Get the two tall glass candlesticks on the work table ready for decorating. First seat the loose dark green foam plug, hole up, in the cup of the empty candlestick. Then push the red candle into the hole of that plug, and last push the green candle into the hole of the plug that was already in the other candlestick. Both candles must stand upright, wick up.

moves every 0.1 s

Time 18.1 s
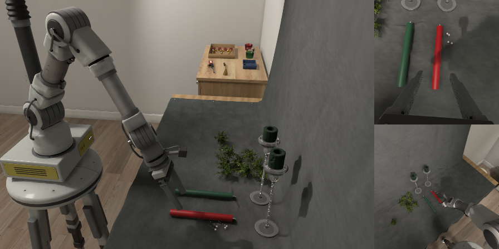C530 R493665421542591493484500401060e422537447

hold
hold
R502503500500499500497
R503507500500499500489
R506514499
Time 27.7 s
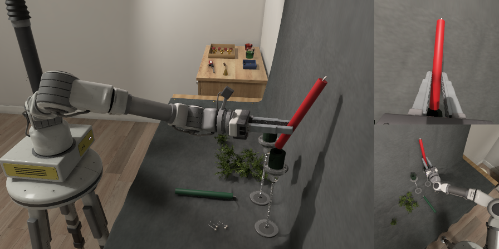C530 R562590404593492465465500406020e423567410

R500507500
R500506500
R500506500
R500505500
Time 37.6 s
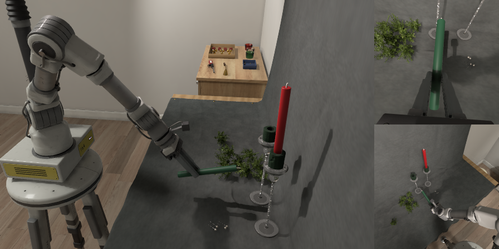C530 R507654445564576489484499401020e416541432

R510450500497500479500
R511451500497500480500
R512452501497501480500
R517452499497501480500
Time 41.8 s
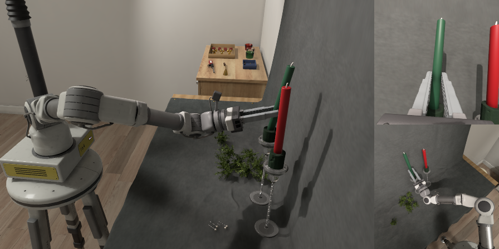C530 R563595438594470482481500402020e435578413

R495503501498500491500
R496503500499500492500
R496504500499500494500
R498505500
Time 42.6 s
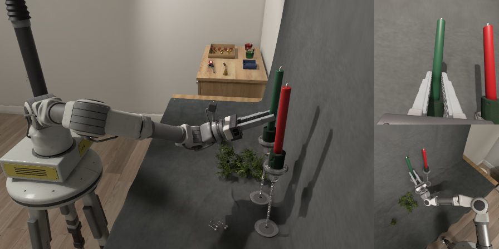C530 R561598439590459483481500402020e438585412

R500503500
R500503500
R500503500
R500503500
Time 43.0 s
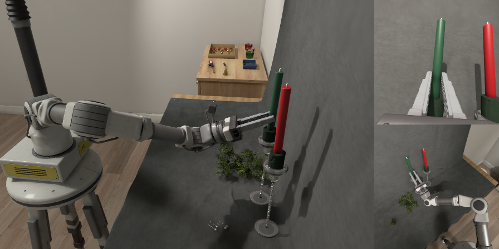C530 R561599439590459483481500402020e438586412

hold
hold
hold
R500502500500500501526
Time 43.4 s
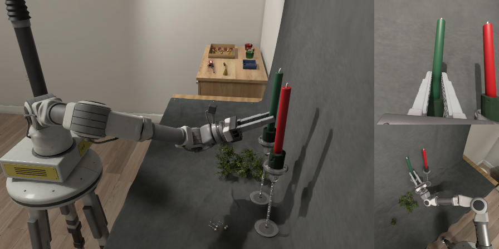C530 R561600439590459483481500402021e438586412

hold
R500500500
hold
hold
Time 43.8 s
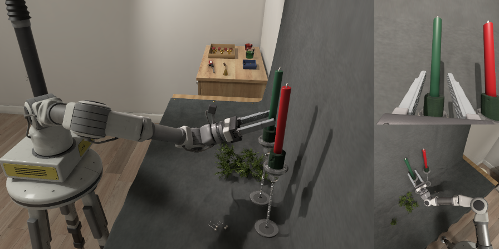C530 R561600439590459483481500402046e438586412

hold
hold
hold
hold
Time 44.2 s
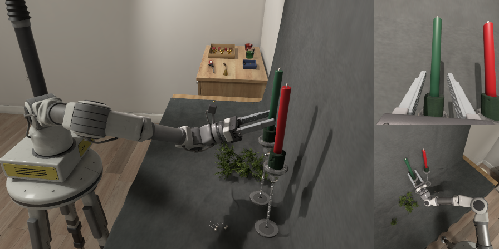C530 R561600439590459483481500402046e438586412

hold
R497500501
R492501502500500500503
R484501503e494493497
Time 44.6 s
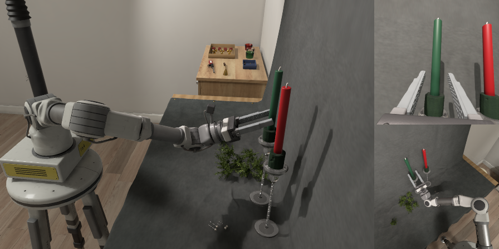C530 R559600439590459483481500402049e438586411

R477501504500500500512
R470500505
R466500506500500500511
R466499506
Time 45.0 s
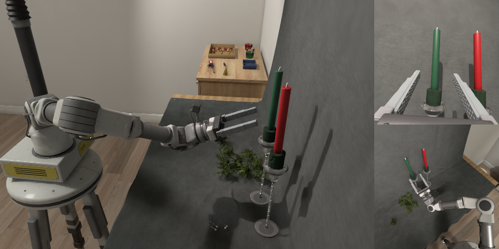C530 R547600441590460483481500402073e433582408

R470499506500500499508
R478498504
R485499503
hold
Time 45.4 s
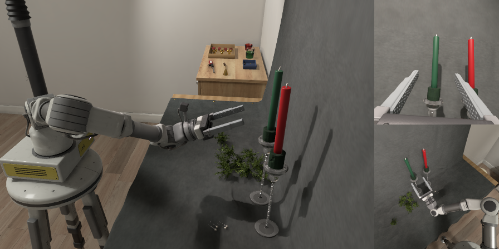C530 R539600443590459483481500402080e428580406

hold
R500500500
hold
hold
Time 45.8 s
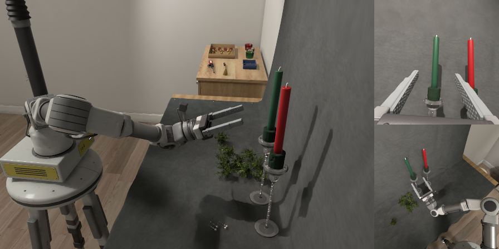C530 R539600443590459483481500402080e428580406

hold
hold
hold
hold
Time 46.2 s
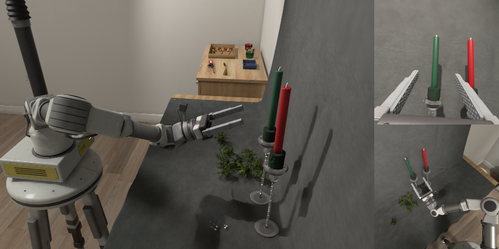C530 R539600443590459483481500402080e428580406

done
